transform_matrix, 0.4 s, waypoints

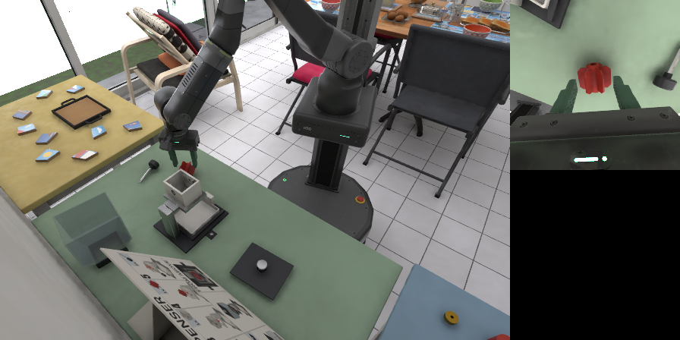R 441 -406 54, 0 0 -100, 29 -96 0, 54. Camera 1022 73 724, -66 -27 -70, -36 93 -1
matrix: 0.958 0.285 -0.002 0.441 0.285 -0.958 0.001 -0.406 -0.002 -0.001 -1.000 0.054; gripper: 0.054

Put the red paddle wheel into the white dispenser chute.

matrix: 0.958 0.285 -0.002 0.441 0.285 -0.958 0.001 -0.405 -0.002 -0.002 -1.000 0.049; gripper: 0.014
